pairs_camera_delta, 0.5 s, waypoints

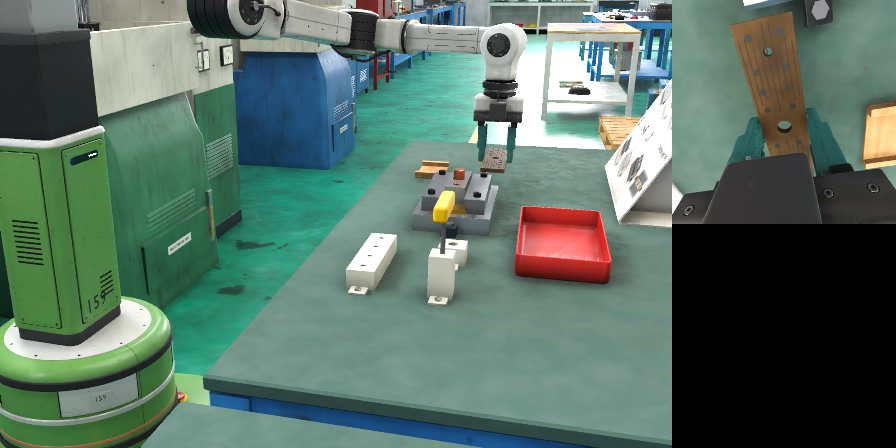R 329 -141 1494, 1 95 31, -96 -8 26, 46. Base. Camera 398, -1 -95 -31

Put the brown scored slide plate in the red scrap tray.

position x=+0 y=-6 z=-2 rotation rx=+0.0 ry=+0.0 rz=-0.1 grip=-10 | base forward=+0 left=+0 turn_left=+0.0
